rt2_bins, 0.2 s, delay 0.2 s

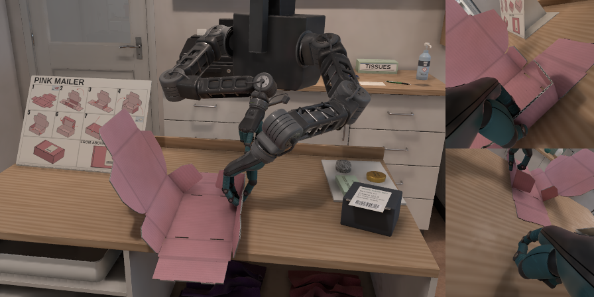R 321 150 28, -6 -2 -100, 99 10 -6, 0, tips 32 78 94, 29 110 121, 5 41 64, -10 38 59. L 653 362 38, -2 2 -100, -41 91 3, 0, tips 16 -43 122, 19 -57 125, 4 -55 125, -12 -53 122. Base. Camera 1467 998 547, -71 -61 -34, -65 76 0

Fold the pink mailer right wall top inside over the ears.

0 128 128 128 128 128 128 255 128 128 128 128 128 128 128 128 128 128 128 128 128 128 128 128 128 128 255 128 126 127 128 128 128 128 129 127 128 128 128 128 128 128
